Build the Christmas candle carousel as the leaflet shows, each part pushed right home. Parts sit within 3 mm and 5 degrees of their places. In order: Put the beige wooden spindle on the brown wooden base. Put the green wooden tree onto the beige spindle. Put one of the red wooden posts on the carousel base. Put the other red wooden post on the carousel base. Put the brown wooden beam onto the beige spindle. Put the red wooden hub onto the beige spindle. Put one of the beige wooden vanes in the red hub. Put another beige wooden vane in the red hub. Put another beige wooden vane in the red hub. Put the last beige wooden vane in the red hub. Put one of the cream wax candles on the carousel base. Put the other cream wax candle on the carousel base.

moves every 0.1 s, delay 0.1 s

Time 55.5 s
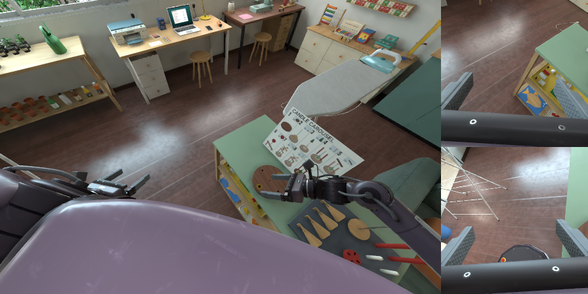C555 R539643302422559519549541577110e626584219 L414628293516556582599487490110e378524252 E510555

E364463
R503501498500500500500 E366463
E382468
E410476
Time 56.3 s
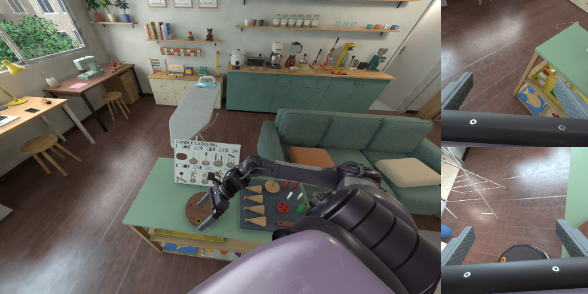C543 R480647307431559459482541589110e600588306 L395632213455556570578487561110e398528159 E466543

hold
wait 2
R514502510502506500460
R526504520503513499460
R534506526503517498460
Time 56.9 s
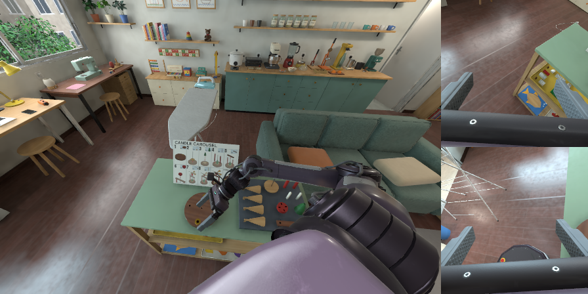C543 R483647310429560464488539591110e605581305 L396632213455556570578487561110e399528159 E466543

R538506528504518498500
R539505529504519498500
R537505529504519497460
R535504529504518497460
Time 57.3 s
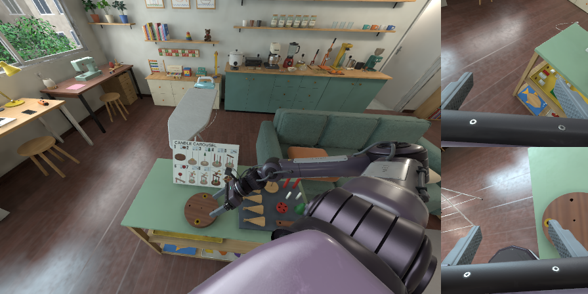C543 R497650322425564487514535593076e609556309 L395632213455555570578487561110e398528159 E466543

R535504529504518498460
R535503529504518498470
R536504528504518497500
R537505527503518497500
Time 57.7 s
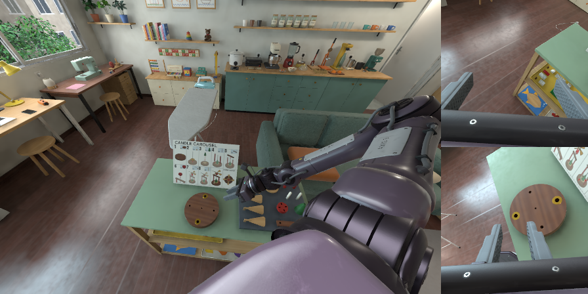C543 R512651335428568511540528587024e604539313 L395632213455556570578487561110e399528159 E466543

R537505526502518497500
R536505527502518496500
R536506527502518495500
R537506527502518495500
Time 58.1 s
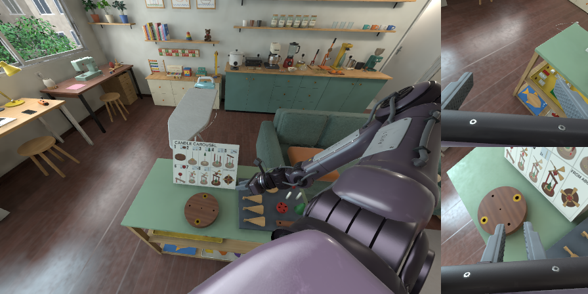C543 R527653348438572532564522574024e602535313 L395632213455556570578487561110e398528159 E466543

R538506526502518496500
R538506524501518496500
R538506524500518495500e499500501
R538505523500518495500
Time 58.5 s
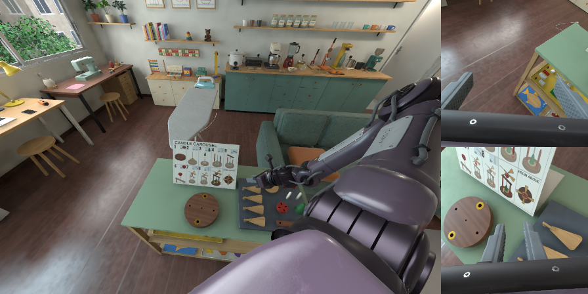C543 R543655360454575548583516554024e602533312 L395632213455555570578487561110e398528159 E466543

R539505522500518495500
R539506519500518495500
R539506518499518495500
R540506514499518496500
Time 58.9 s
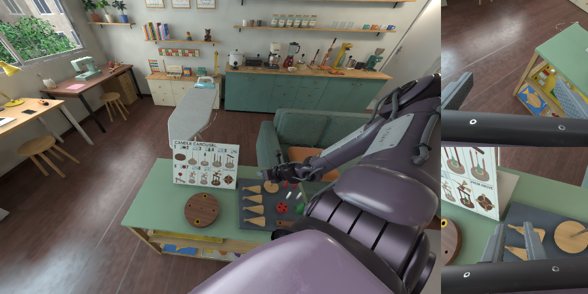C543 R559657369475578558595509529024e602533312 L395632213455556570578487561110e398528159 E466543

R540505512499518496500
R540506509498518495500
R539505507498518496500
R534505505498515497500
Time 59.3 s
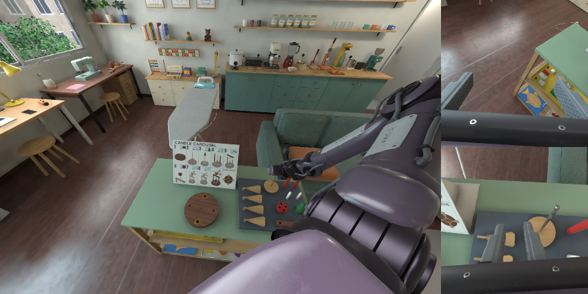C543 R576659374496580560600503502024e603533311 L395632213455556570578487561110e398528159 E466543

R527505503498512497500
R516503501499507498500
hold
hold
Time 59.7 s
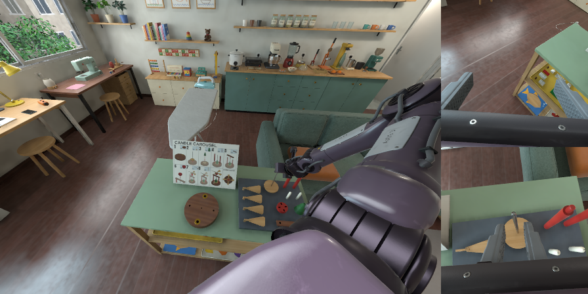C543 R585660376508581558599500487024e603534311 L395632213455556570578487561110e398528159 E466543

R502502499
R502503500
R503510504
R503517509
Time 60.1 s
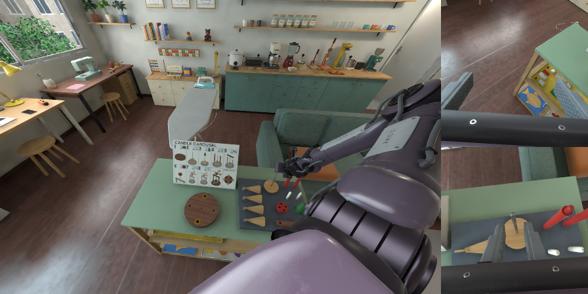C543 R585661377508581558599500487024e604536311 L395632213455556570578487561110e398528159 E466543

R503521511499500501500
R503520512
R504519511
R504517509
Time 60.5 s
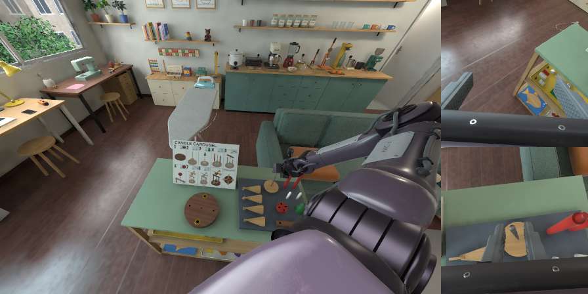C543 R585669382507582557599500487024e608548309 L395632213455556570578487561110e398528158 E466543

R503511505
hold
hold
hold
hold
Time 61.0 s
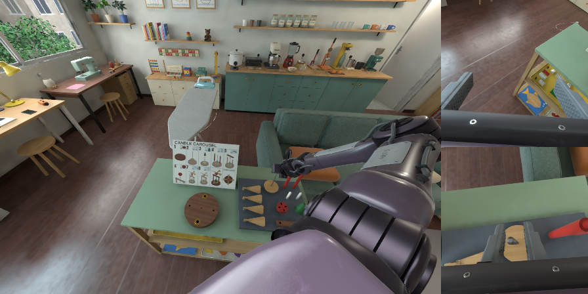C543 R586672384507582557599500487024e609552309 L395632213455556570578487561110e398528159 E466543

hold
hold
R503502499
R503502499
hold
hold
R502501499500500500476
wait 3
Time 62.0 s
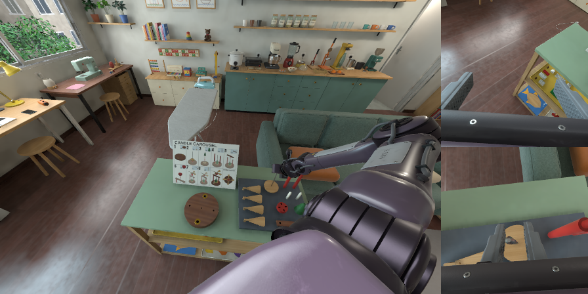C543 R586672384507582557599500487024e609552309 L395632213455556570578487561110e398528159 E466543

hold
hold
hold
hold
R503498499
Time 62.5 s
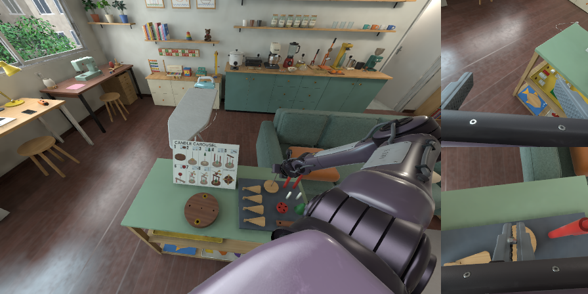C543 R586672384507582557599500487005e609552309 L395632213455556570578487561110e398528159 E466543

R503489499
R501478497
R496470492500499499500
R488472482500497500500
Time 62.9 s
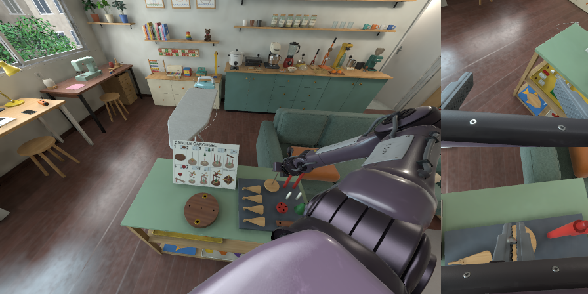C543 R585665383507582557599500488005e605540310 L395632213455556570578487561110e398528158 E466543

R479484468500495500500e490474503
R472495458500494500500e493487503
R468501456500493501500e497497502
R464502460500492501500
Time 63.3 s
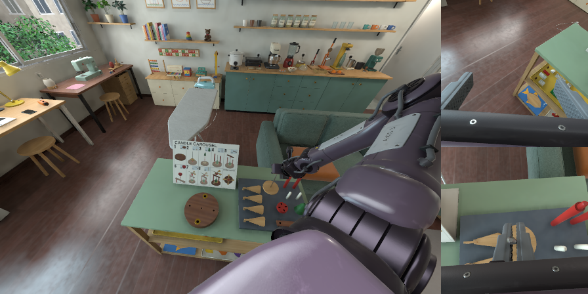C543 R575658369503581558600500495005e602531312 L395632213455556570578487561110e398528159 E466543

R460503464499491500500
R455502471500491500500
R451503477500491501500
R449503482499490501500
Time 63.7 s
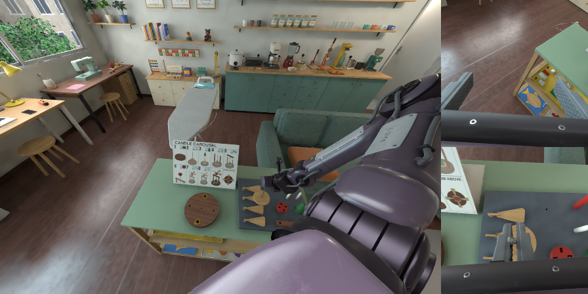C543 R555659355496581558600499508005e604537312 L395632213455556570578487561110e398528159 E466543

R449502487499489501500
R448501490500490501500
R448501493500490501500
R447501496500490501500
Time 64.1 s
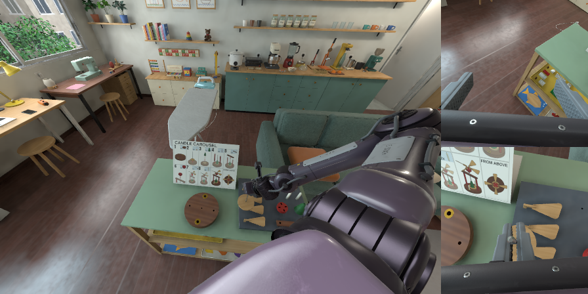C543 R531659350487582556597500523005e610559307 L395632213455556570578487561110e398528159 E466543

R446501498500490501500
R445501497500490501500
R445501497500490501500
R445501497500490501500
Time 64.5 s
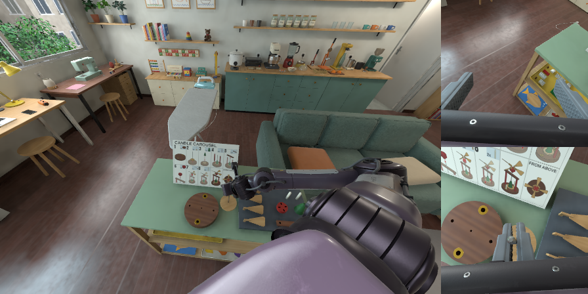C543 R506659349478582553592500538005e602588302 L395632213455556570578487561110e398528159 E466543

R445501497500490501500
R448502497500490501500
R453504497500491501500
R464509497500493501500
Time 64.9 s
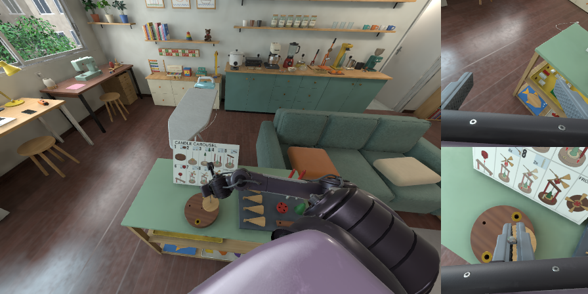C543 R481659348470582549586500552005e586603305 L396632213455556570578487561110e399528159 E466543

R482517498
R497518500500499500500
R503510500
R504503500
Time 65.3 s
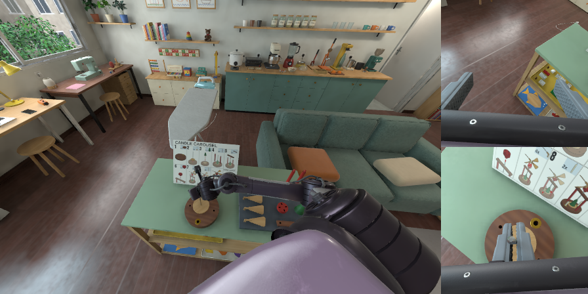C543 R473665347468582548583500556005e582605307 L396632213455556570578487561110e399528159 E466543

hold
L503501499500500500500
hold
hold
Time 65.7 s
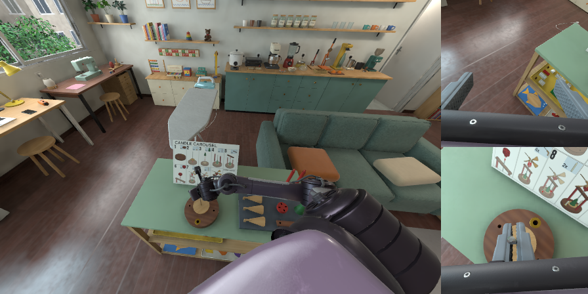C543 R473665347468582548583500556005e582605307 L396632213455556570578487561110e399528159 E466543

R503502500
R503503500
R503506500
R503508500
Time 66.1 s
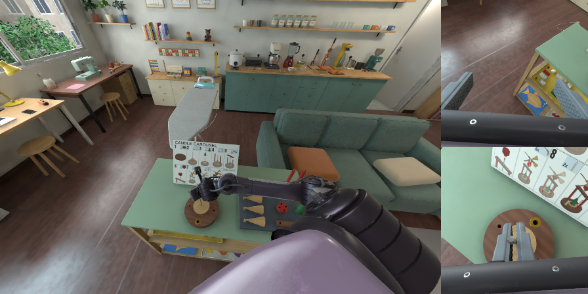C543 R473666347468582548583500556005e582605307 L396632213455556570578487561110e399528159 E466543

R502511500
R502514500
R502512500
R503508500
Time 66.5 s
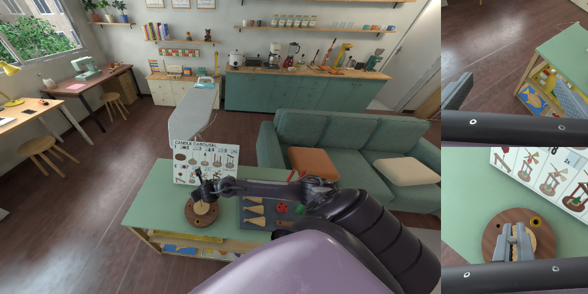C543 R473671348468582548583500556005e581605307 L396632213455556570578487561110e399528159 E466543

R503504499
R503504499
hold
hold
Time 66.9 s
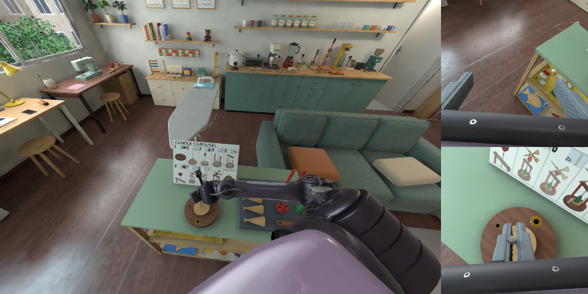C543 R473671348467581548583500556005e581605308 L396632213455556570578487561110e399528159 E466543

R503504500500500500540
R503504499500500500540
R503504500500500500540
R503504500500500500540
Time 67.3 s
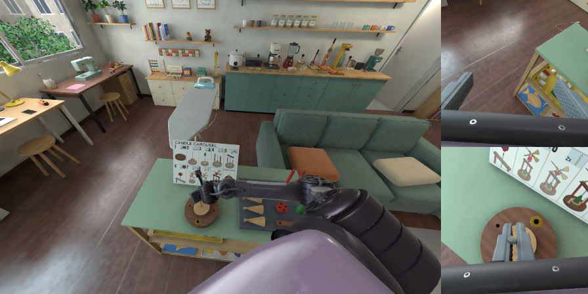C543 R474672348468582548583500556015e581605308 L396632213455556570578487561110e399528159 E466543

R502502500500500500535
hold
hold
hold
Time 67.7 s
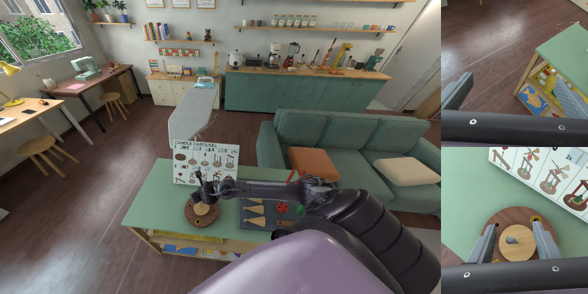C543 R474672347468582548583500556050e581605307 L396632213455556570578487561110e399528159 E466543

R504496497
R508486491e495507496
R516478486500501501500
R527476483500503501500
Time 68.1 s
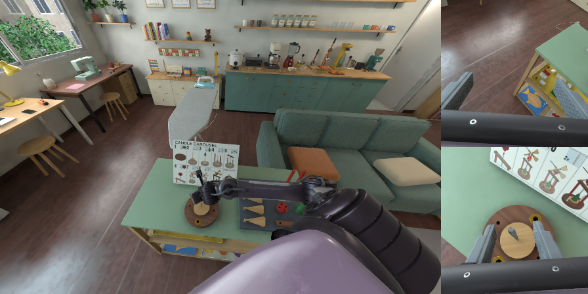C543 R477666344468582548583500556050e586603306 L396632213455556570578487561110e399528159 E466543

R539484486501506501500
R549500493502509501500
R555512498503512501500
R556515500503512501500
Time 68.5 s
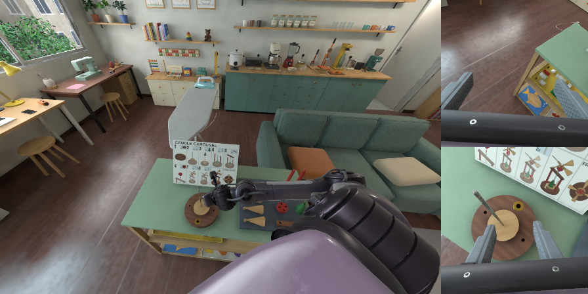C543 R495664340473580554589500545050e599590306 L395632213455556570578487561110e398528159 E466543

R556515499503512501500
R556515498503512501500
R556515498503512501500
R556515498503512501500
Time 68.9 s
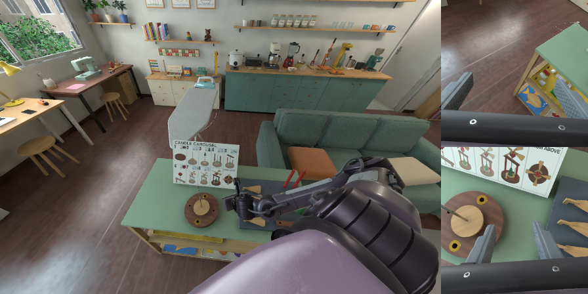C543 R519670340482577561596500528050e607577305 L395632213455556570578487561110e398528159 E466543

R557515498503512501500
R557514498503512500500
R556514498503512500500
R556515498503512500500
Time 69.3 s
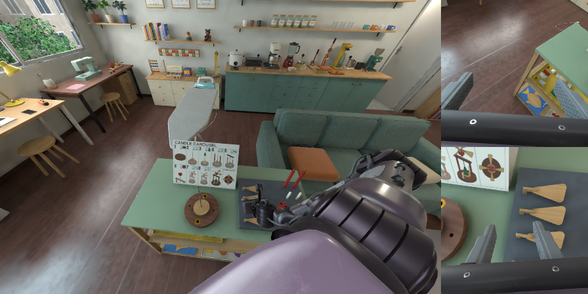C543 R543675339493574566599500510050e610571304 L395632213455556570578487561110e398528159 E466543

R556515499503512500500
R556514498503512500500
R556514498503512500500
R557515498503512499500
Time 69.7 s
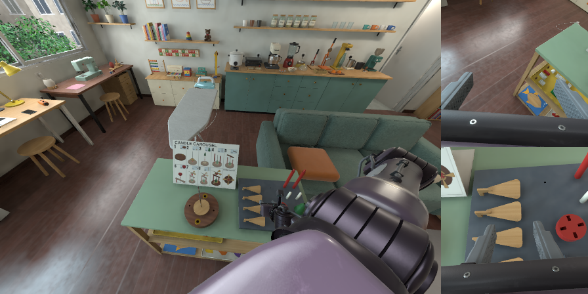C543 R568681338505572570600501492050e611569303 L395632213455556570578487561110e398528159 E466543

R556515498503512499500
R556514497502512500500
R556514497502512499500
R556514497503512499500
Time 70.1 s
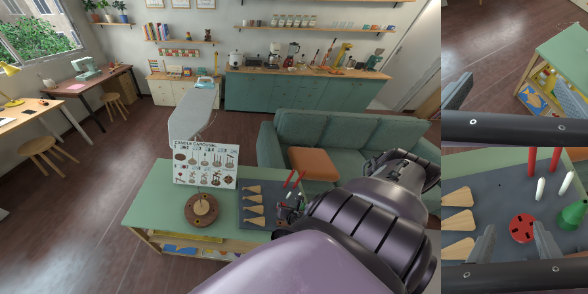C543 R592687338518569570597500474050e612569301 L395632213455556570578487561110e398528159 E466543

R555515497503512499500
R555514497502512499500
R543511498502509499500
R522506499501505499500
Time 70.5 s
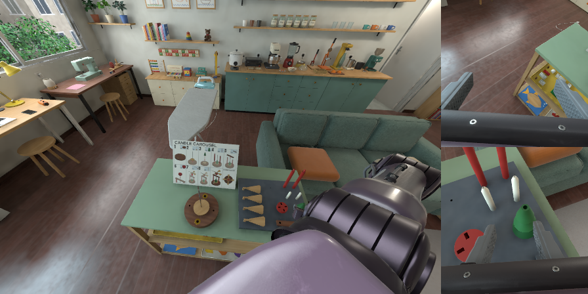C543 R613692336530566569591500459050e612572299 L395632213455556570578487561110e398528159 E466543

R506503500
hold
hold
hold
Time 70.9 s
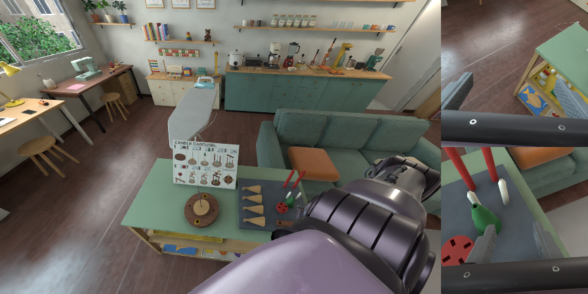C543 R615692336532565568591500458050e612572299 L395632213455556570578487561110e398528159 E466543

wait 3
R501502500
hold
hold
R491502509500496500500
R481502518500492500500
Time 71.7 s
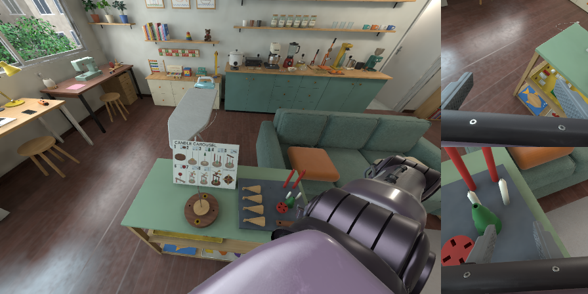C543 R613692338530565569592500460050e612572299 L395632213455556570578487561110e398528159 E466543

R478502521500491501500
R479502518500492501500
R488502512500495500500
R497502503
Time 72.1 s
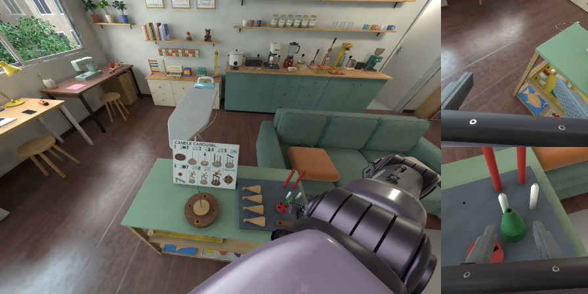C543 R604692345523566572595500470050e611573300 L395632213455556570578487561110e398528159 E466543

hold
hold
R502502500
hold
R502505504
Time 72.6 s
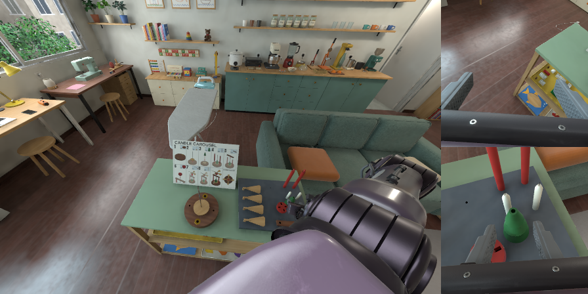C543 R604692345522566572596500470050e611573300 L395632213455556570578487561110e398528159 E466543

R504510510
R506514514
R507516515
R506516515
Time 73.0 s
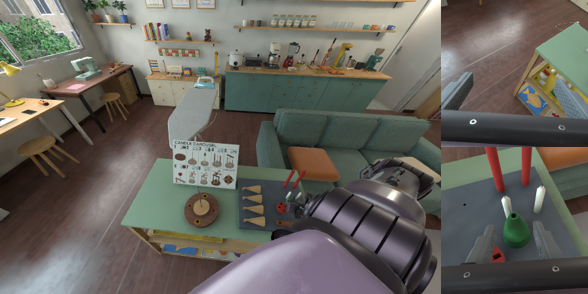C543 R606696350522565572596500470050e610577299 L395632213455556570578487561110e398528159 E466543

R506515515
R505512510
R503506504
hold
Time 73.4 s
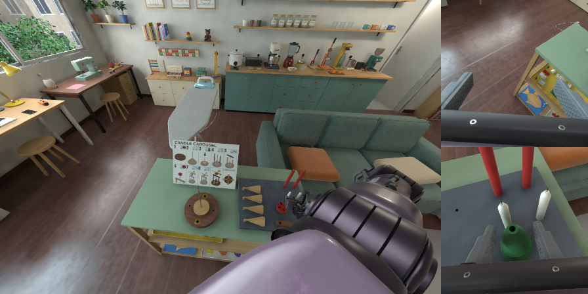C543 R607701355522566572596500470050e609581298 L395632213455556570578487561110e398528159 E466543

hold
hold
R502502500500500500460
R502502500500500500460
R501502500500500500460
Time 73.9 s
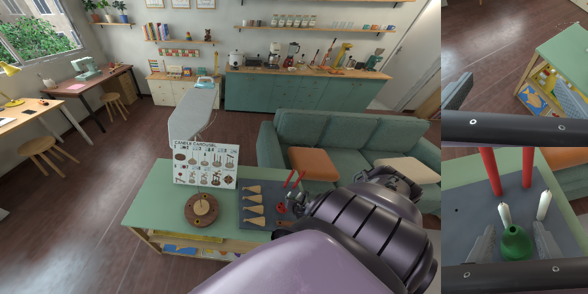C543 R607701355522566572596500470044e609581298 L395632213455556570578487561110e398528159 E466543

R501502500500500500460
R501502500500500501469
hold
R502501500
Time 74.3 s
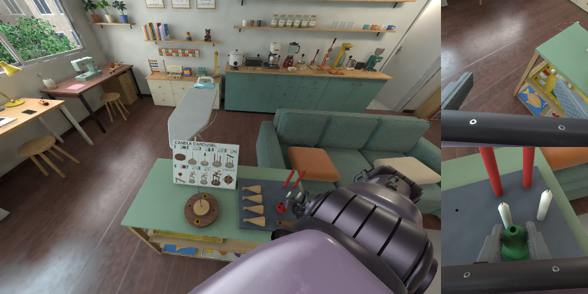C543 R607701355522566572596500470030e609581298 L395632213455556570578487561110e398528159 E466543

R502493500
R501483500
R498473500500499500500
R493466499500498500500
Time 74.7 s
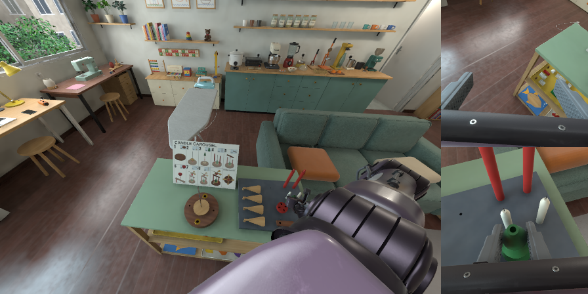C543 R606693355522566572596500471030e611573301 L395632213455556570578487561110e398528159 E466543

R480465499500495500500
R466466499501492500500
R458469498501490500500
R455472498500489500500
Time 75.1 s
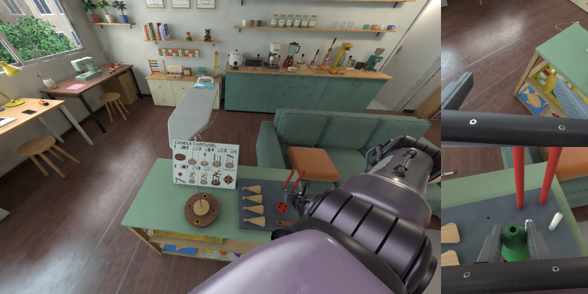C543 R593678355514566574598500481030e611559305 L395632213455556570578487561110e398528159 E466543

R453475498500489501500
R453476498500489501500
R452477498501488500500
R452478498501488500500
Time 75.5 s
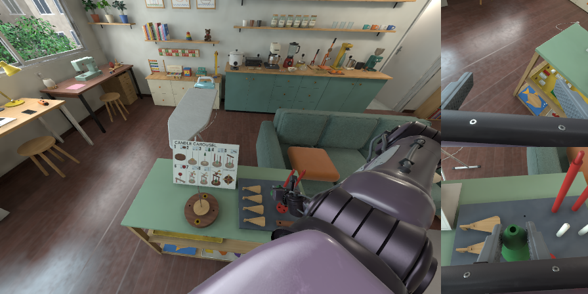C543 R571666354502566575600500498030e610553307 L395632213455556570578487561110e398528159 E466543

R451479497500488501500
R451479497500488501500
R451480497500488500500
R450481497500488501500
